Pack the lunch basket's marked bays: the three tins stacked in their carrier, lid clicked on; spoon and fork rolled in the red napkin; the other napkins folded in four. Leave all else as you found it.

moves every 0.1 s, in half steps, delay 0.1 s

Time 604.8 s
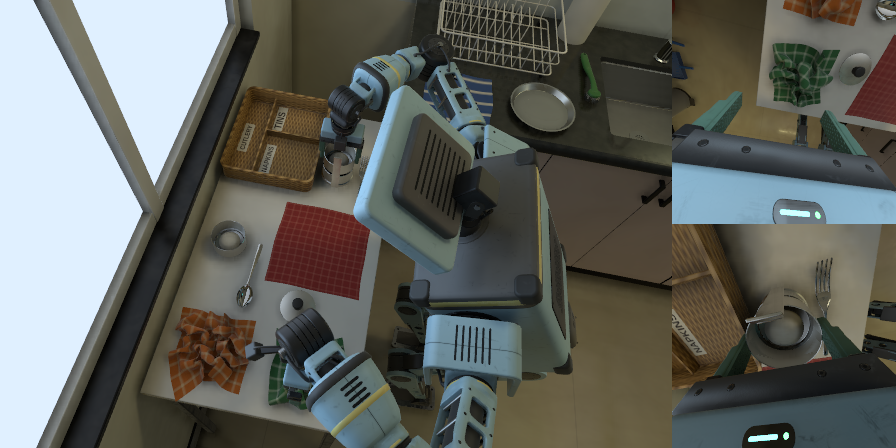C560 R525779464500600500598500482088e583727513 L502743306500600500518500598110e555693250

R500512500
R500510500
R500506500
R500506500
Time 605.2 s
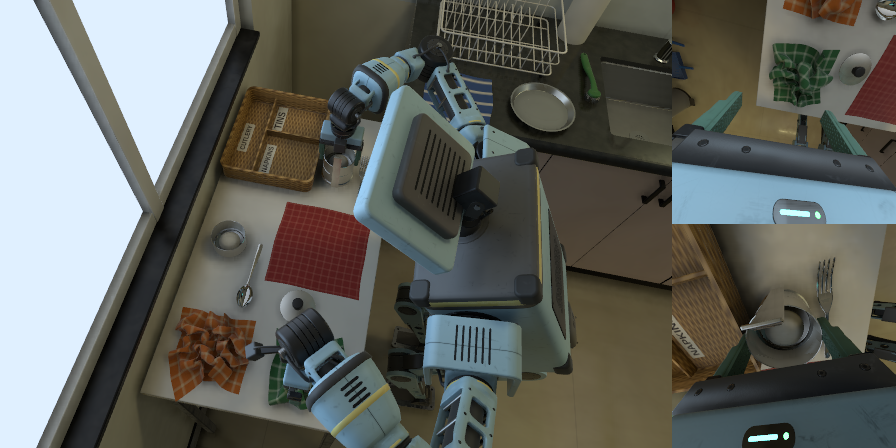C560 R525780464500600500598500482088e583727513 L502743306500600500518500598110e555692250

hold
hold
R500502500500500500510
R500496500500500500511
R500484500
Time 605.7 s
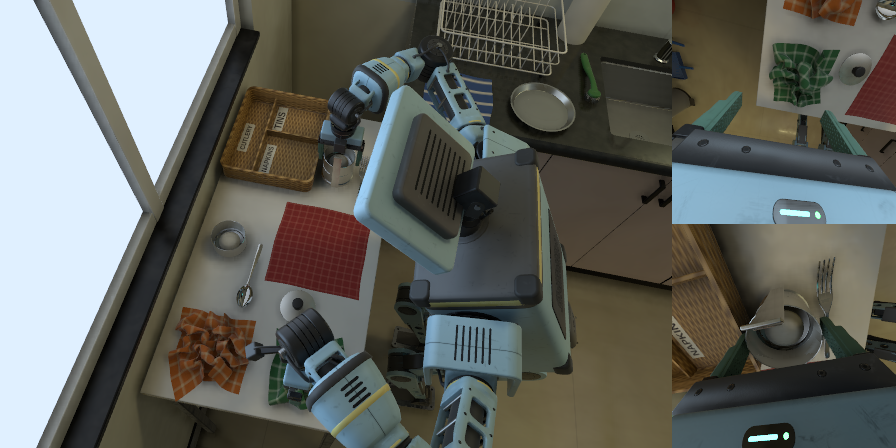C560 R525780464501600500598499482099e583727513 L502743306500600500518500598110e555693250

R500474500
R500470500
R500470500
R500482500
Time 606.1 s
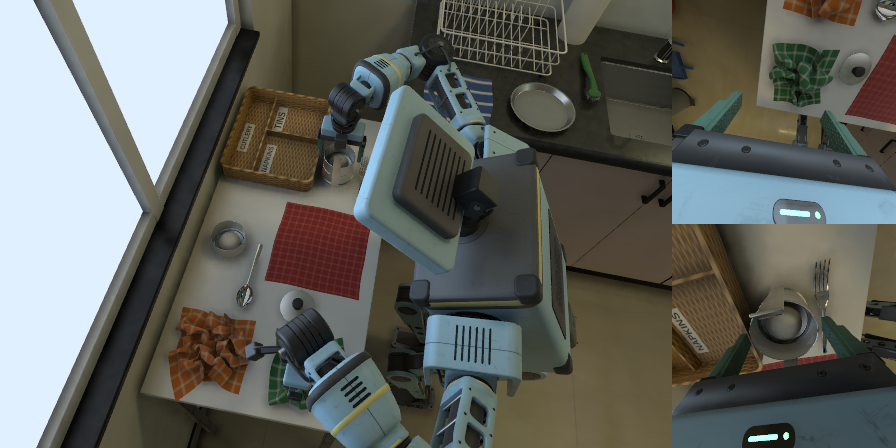C560 R525774464500600500598500483099e583726513 L502743306500600500518500598110e555693250

R500494500500500500503
hold
hold
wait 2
R500478500
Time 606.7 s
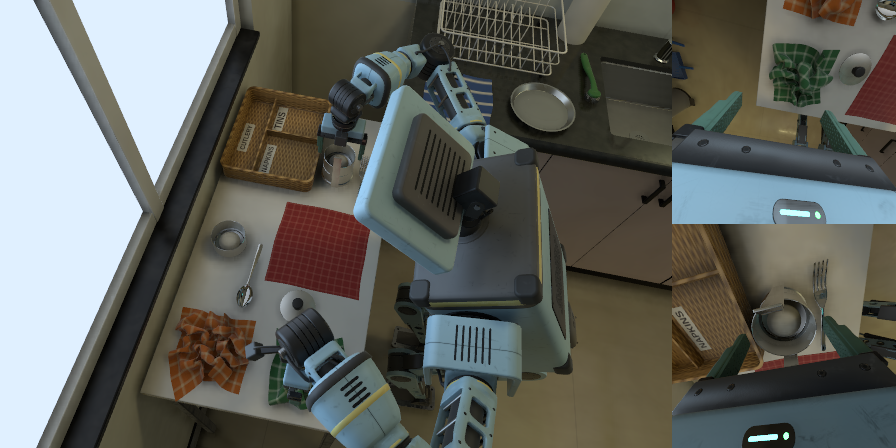C560 R525773464500600500598500483102e583725513 L502743306500600500518500598110e555693250

R500454500500500500505e503476497
R500430500
R499418496502498499507
R485424484502490499500
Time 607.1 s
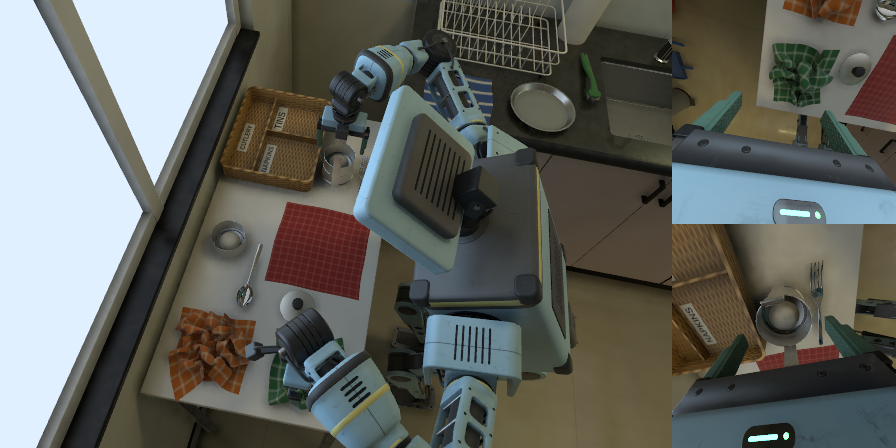C560 R524762464500600500598500483110e583720511 L502743306500600500518500598110e555693250

R468442470502480501500
R454472457504472501500
R448498453504466501500
R446510451504466501500e441486461
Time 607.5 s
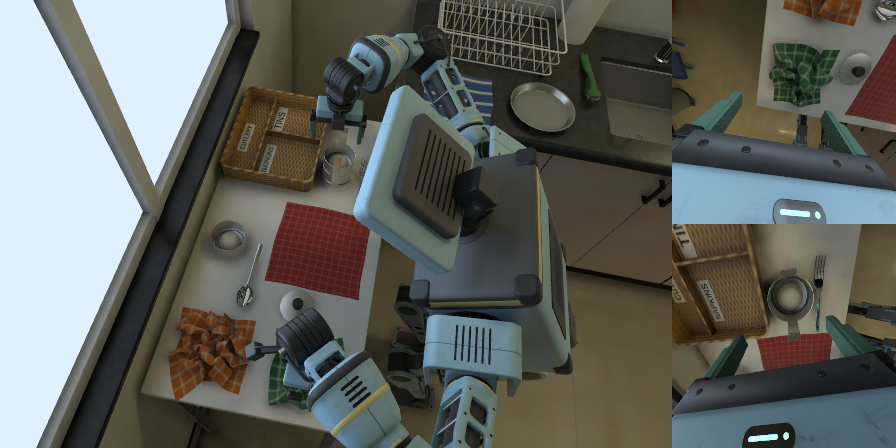C560 R517752457500600502600500499110e571715504 L502743306500600500518500598110e555692250

R446512451504466501500e442488459
R445512449504466501500e443490456
R445512449503466503500e445496456
R445510449503466503500e449496455
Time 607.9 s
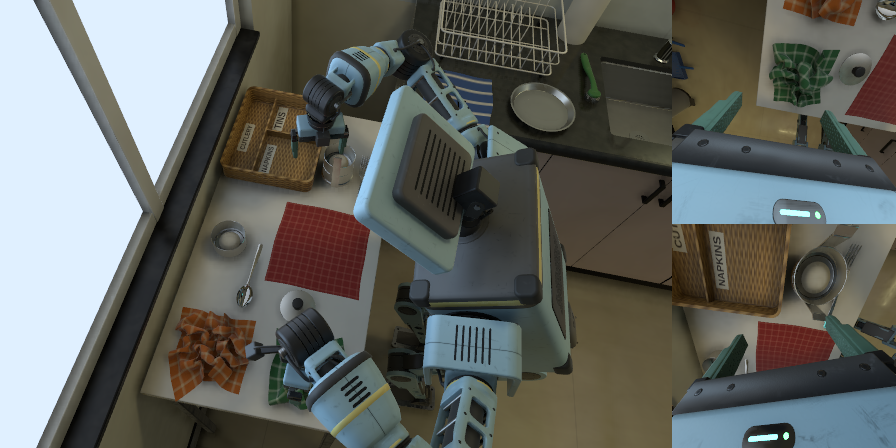C560 R505755446498600505597500525110e559712495 L502743306500600500518500598110e555693250

R445510449504464501500
R446512451504466501500
R445514449503466503500
R446516451503466503500
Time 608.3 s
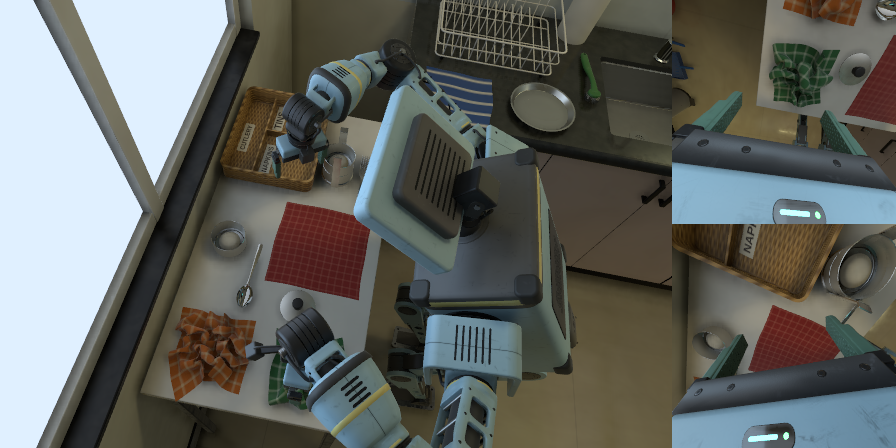C560 R493757435496600507587500549110e548713484 L502743306500600500518500598110e555692250

R444518452503466503500
R445522454503466503500
R443522454504466505500
R443524454504466505500
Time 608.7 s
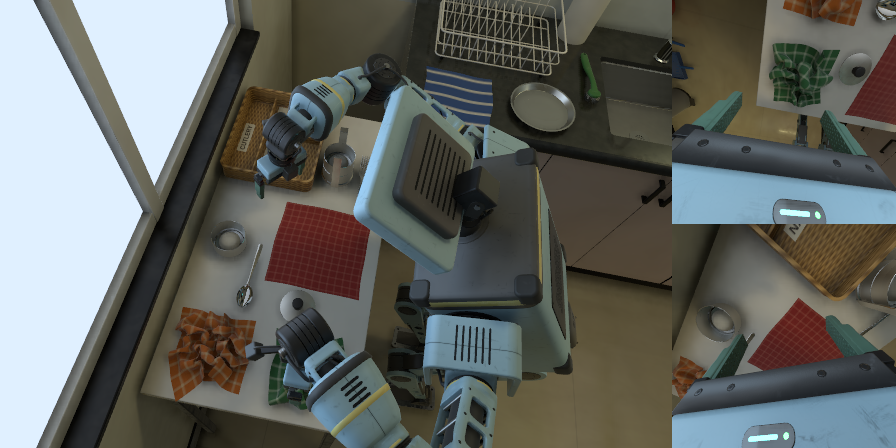C560 R481762425492599508572500570110e539716472 L502743306500600500518500598110e555692250

R443526454504466505500
R443528454504464505500
R443528454504466505500
R443530454502466506500
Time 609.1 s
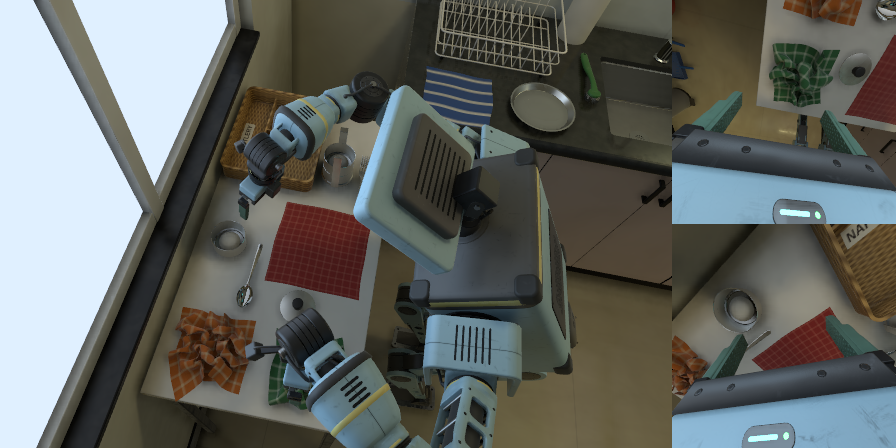C560 R469767415486599508551500586110e533720460 L502743306500600500518500598110e555692250

R443530454502466506500
R443534454502466506500
R446544458504468505500
R458564471503476503500
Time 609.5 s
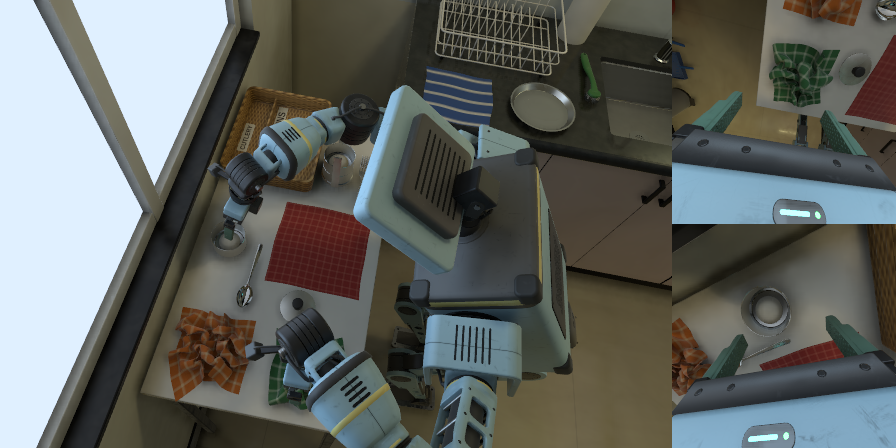C560 R456775405482598505528500596110e528726446 L502743306500600500518500598110e555692250

R472576483501486502500
R484568494
R492548500
R498524501
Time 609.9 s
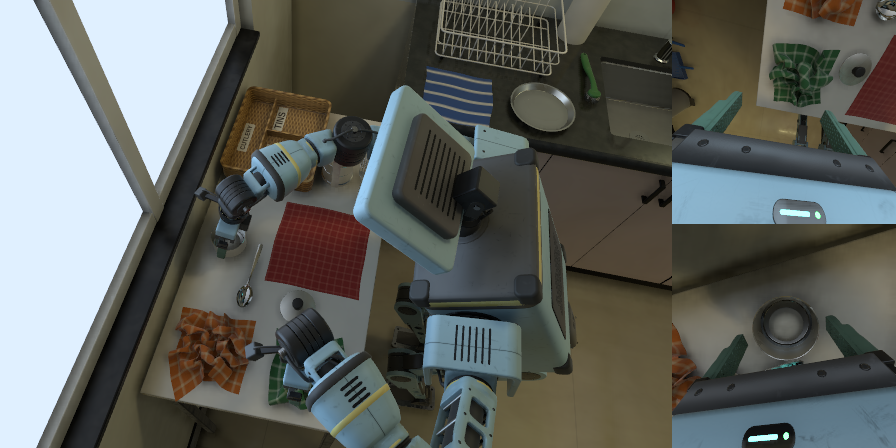C560 R451789402480598504519500598110e527734441 L502743306500600500518500598110e555693250

hold
R500500500
hold
hold
hold
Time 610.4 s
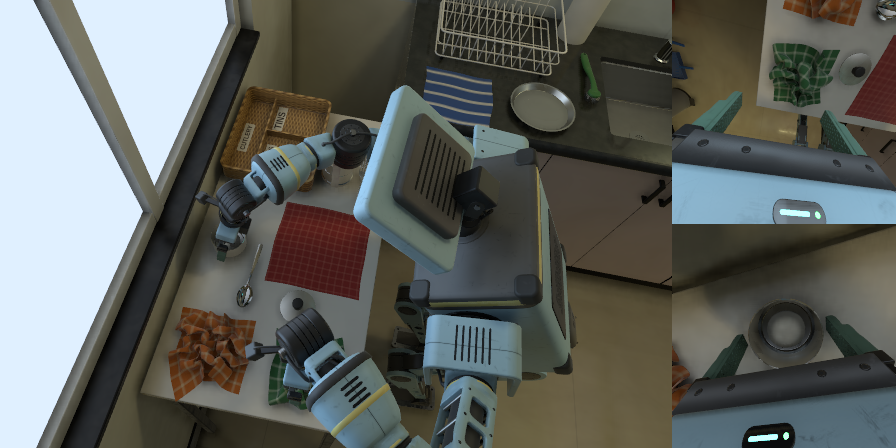C560 R451791402480598504519500598110e527734441 L502743306500600500518500598110e555693250

R501500502500500500494
R501500504
R501500504500500500494
hold
R500500500500500500494
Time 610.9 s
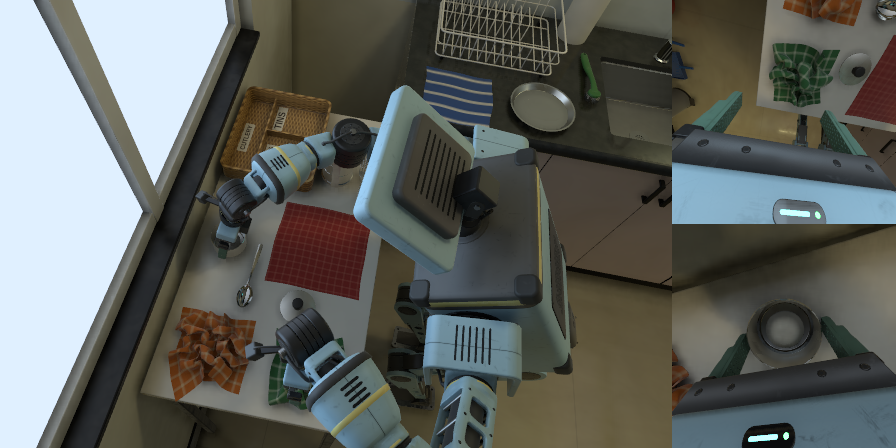C560 R451791403480598504519500598098e527734442 L502743306500600500518500598110e555693250

hold
R500500500500500500494
hold
hold
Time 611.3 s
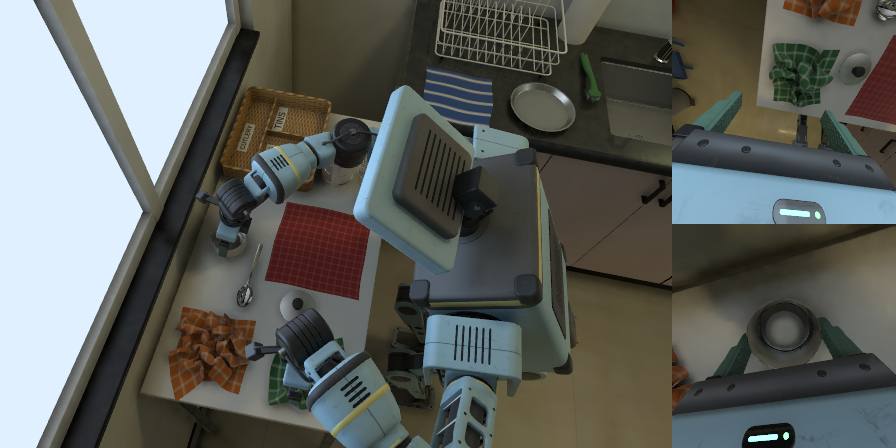C560 R451791403480598504519500598089e527734442 L502743306500600500518500598110e555693250

hold
R500500500500500500494
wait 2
R504480501
R509460503
R516436504
R520424504
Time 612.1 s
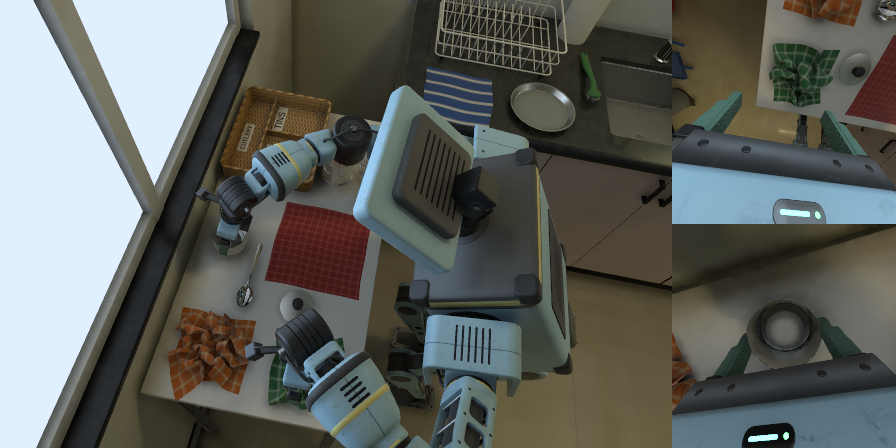C560 R452785403480598504519500598089e527730444 L502743306500600500518500598110e555693250

R527420513500506500500e512448528
R533428521500514500500
R541440532500522500500
R549454538500530500500
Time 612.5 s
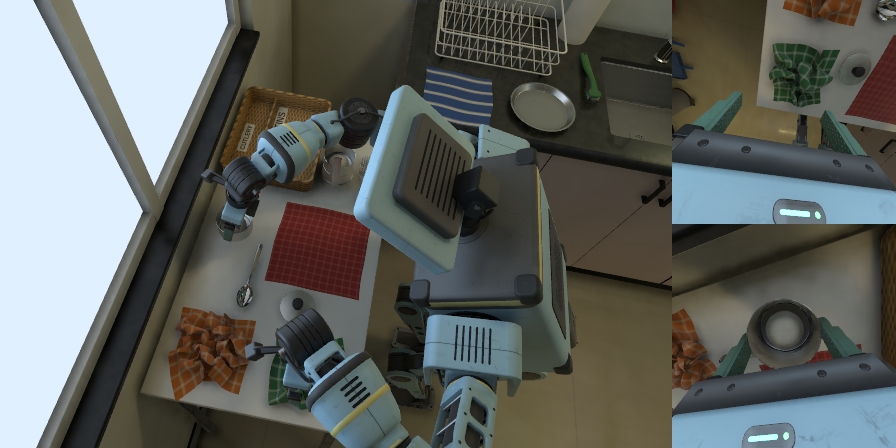C560 R459769406480598506526500597089e531720452 L502743306500600500518500598110e555692250

R550464541500534500500
R548472542499536498500
R548476542499536498500
R547476540500534500500
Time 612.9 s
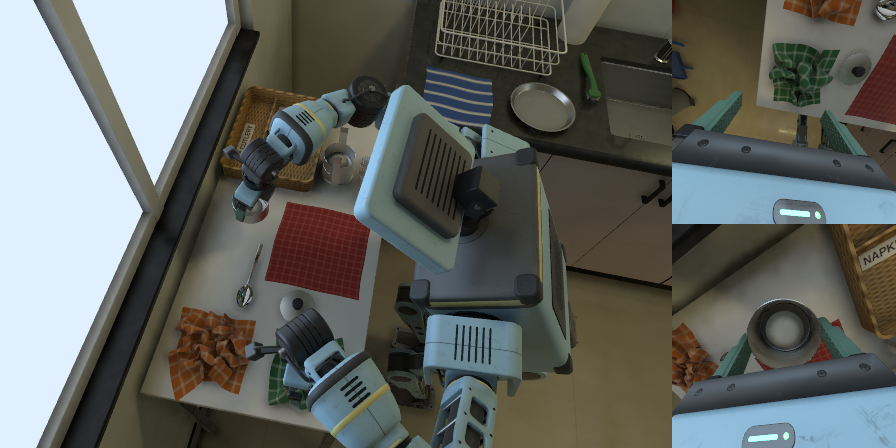C560 R469762415482598510550500587089e535715463 L502743306500600500518500598110e555692250

R547476540500534500500
R547474540500534500500
R549476540499536498500
R548474542499536498500e529476533
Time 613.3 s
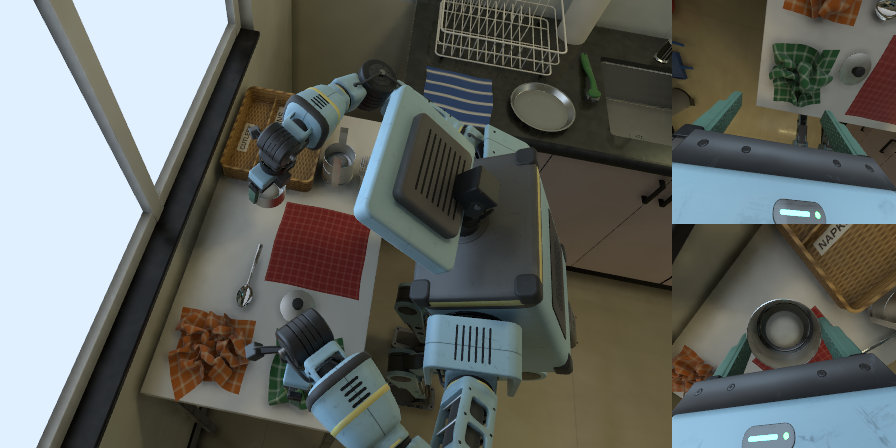C560 R480756424485598514570500571089e541711472 L502743306500600500518500598110e555692250

R548476542500534500500
R550476541500534500500
R550478543500534500500
R550482543500534500500
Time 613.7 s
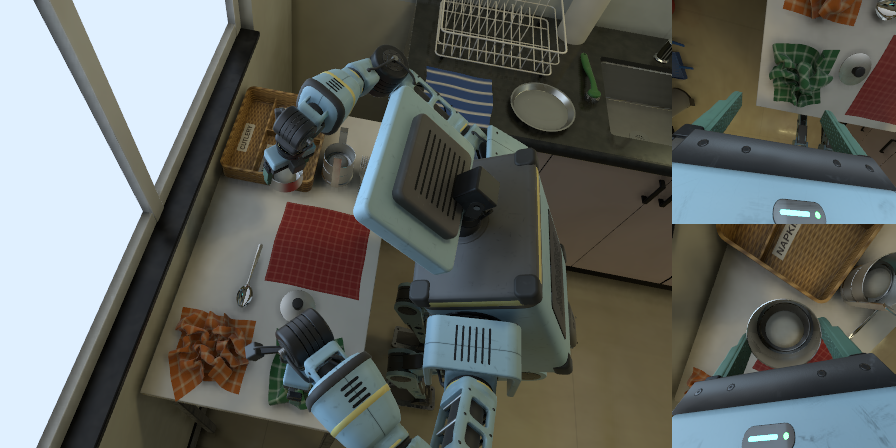C560 R490751433489598518586500550089e548707481 L502743306500600500518500598110e555693250

R553486545502536499500
R554490549501536498500
R557494552499534498500
R558500554500534500500e552500549
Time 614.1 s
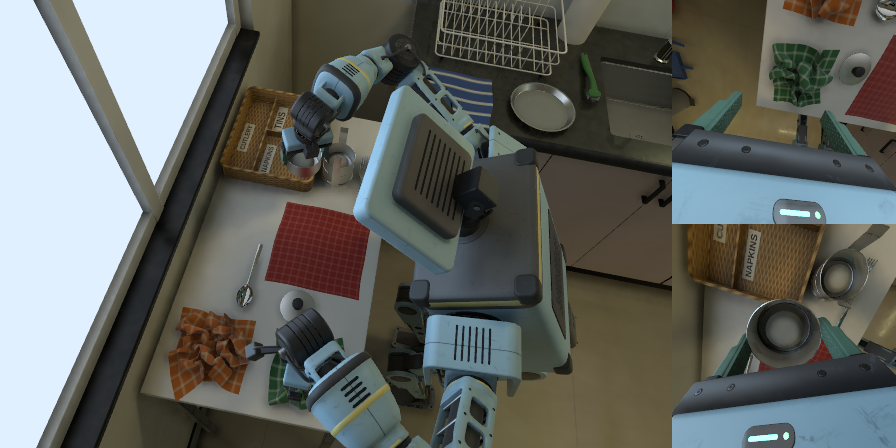C560 R502749443495598520597500526089e557707490 L502743306500600500518500598110e555693250

R560506555500534500500e554502547
R561508557500534500500
R563510558500534500500
R560510555500534500500
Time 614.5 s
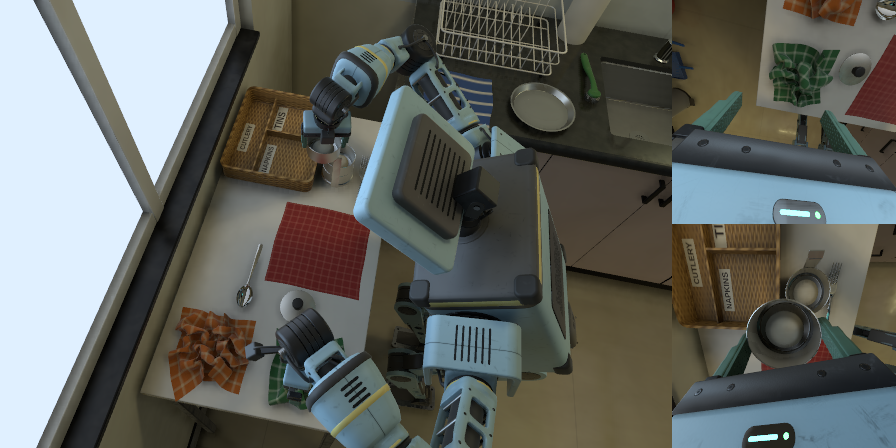C560 R515750455499598521600501501089e569709501 L502743306500600500518500598110e555693250

R547508545499528498500
R532504530499518498500
R517502514
R506500505500502500500
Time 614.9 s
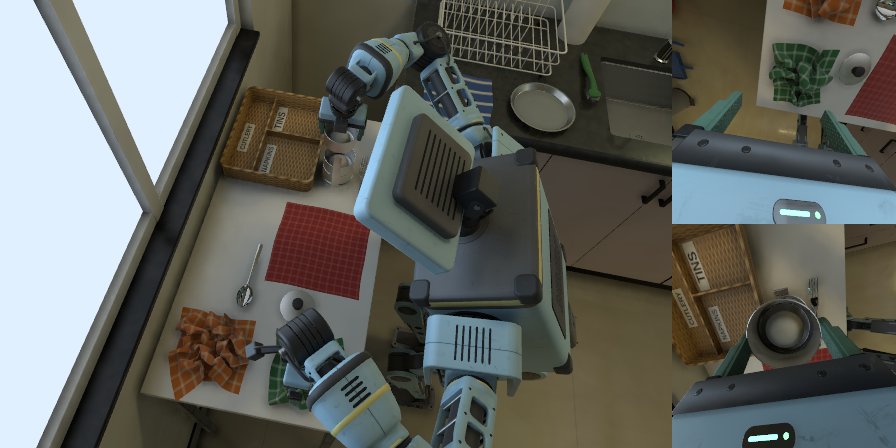C560 R524752464504598520599500483089e576712506 L502743306500600500518500598110e555693250

R500498500
hold
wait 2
R500506500
R500512500
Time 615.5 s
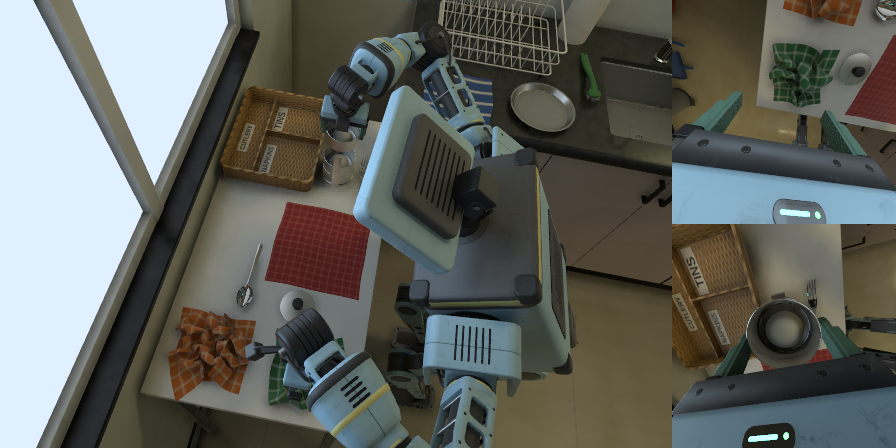C560 R524752464504598520598500483089e576712506 L502743306500600500518500598110e555693250

R500520500
R500524500
R500526500e501504502
R500526500
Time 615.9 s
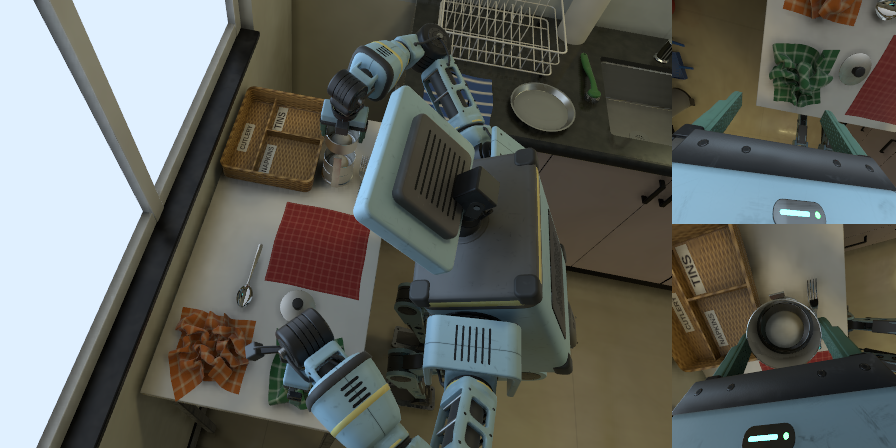C560 R525756464504598520598500483089e576714507 L502743306500600500518500598110e555693250

R500526500
R500526500
R498526501
R500526500
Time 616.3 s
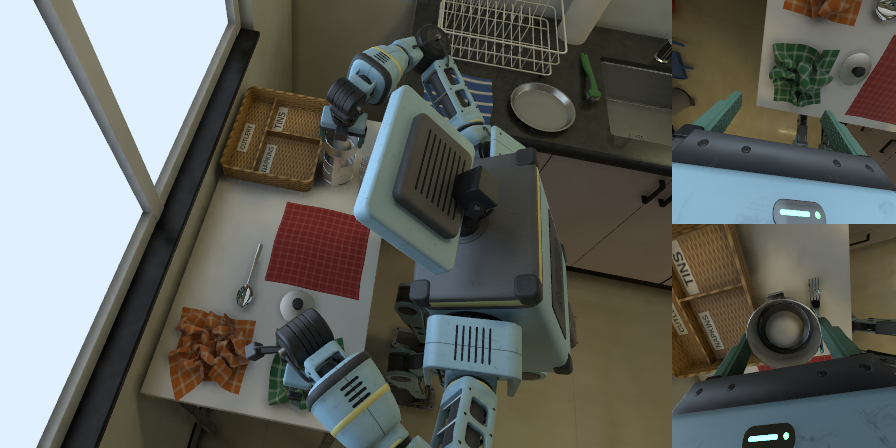C560 R524762464504598520598500483089e576716507 L502743306500600500518500598110e555692250

R500520500
R500514500
R500508500
R500506500
